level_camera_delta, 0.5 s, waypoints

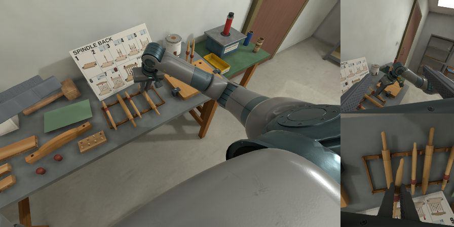R -132 595 551, -28 93 22, -92 -19 -34, 13. L -279 250 252, 58 7 81, 75 -44 -50, 128. Base. Camera 707, 0 83 56, 100 0 0

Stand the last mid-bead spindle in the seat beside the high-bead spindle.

R556447556464559548487 L501500500 B500500500
